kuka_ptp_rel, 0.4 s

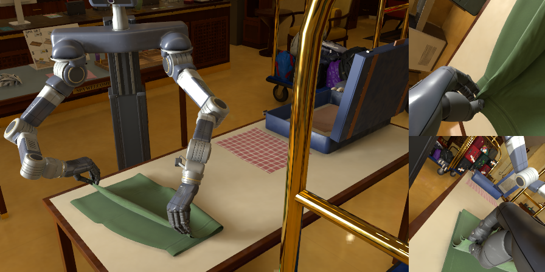R joints 63 49 -82 78 111 -100 -97, 361 -165 72, -19 42 -89, -38 81 46, 0, tips 13 35 123, 21 46 124, 5 48 126, -13 47 121, -28 49 109. L joints 14 68 -64 38 70 -56 -56, 700 116 60, 21 22 -95, -43 90 12, 0, tips 18 -48 123, 20 -66 124, 3 -60 126, -12 -58 122, -28 -61 109. Torso joints 582. Base. Camera 1728 -45 866, -88 19 -43, 22 97 -2

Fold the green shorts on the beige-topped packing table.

R: PTP_REL {A1 -2.56, A2 0.40, A3 0.68, A4 -11.65, A5 0.67, A6 -3.36, A7 -9.38}
L: PTP_REL {A1 -5.15, A2 0.44, A3 -0.07, A4 -6.67, A5 0.04, A6 2.69, A7 -1.62}
SET_torso({t1 1.0})
